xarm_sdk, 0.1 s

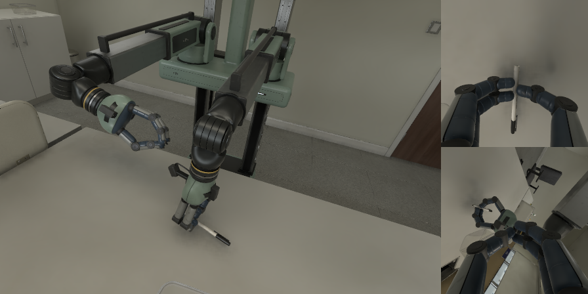R 706 37 197, -3 94 -35, -55 28 79, 0, tips 0 -8 145, 12 8 147, -12 3 145. L 755 148 31, 6 -8 -99, -97 23 -8, 2, tips 0 11 130, 12 -8 131, -12 -7 131. Camera 1103 271 502, -81 -19 -56, -31 94 13
right.set_servo_cartesian([705.7, 36.8, 197.5, 113.8, 30.5, -165.7])
right.set_gripper_position(0)
right.move_thumb(0.0, -7.7, 145.3)
right.move_index(11.5, 8.0, 146.8)
right.move_middle(-11.5, 2.6, 145.0)
left.set_servo_cartesian([755.0, 147.5, 30.8, -175.5, -3.7, -103.9])
left.set_gripper_position(12)
left.move_thumb(0.0, 11.4, 129.5)
left.move_index(11.5, -7.5, 130.9)
left.move_middle(-11.5, -7.5, 130.8)

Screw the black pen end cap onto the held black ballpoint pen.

right.set_servo_cartesian([705.7, 36.9, 197.4, 113.8, 30.5, -165.7])
right.move_thumb(0.0, -3.2, 143.4)
right.move_index(11.5, 2.5, 144.6)
right.move_middle(-11.5, 2.0, 144.6)
left.set_servo_cartesian([746.3, 146.7, 66.2, -175.2, -17.2, -98.4])
left.set_gripper_position(0)
left.move_thumb(0.0, 4.4, 125.6)
left.move_index(11.5, -2.6, 127.9)
left.move_middle(-11.5, -2.5, 127.8)
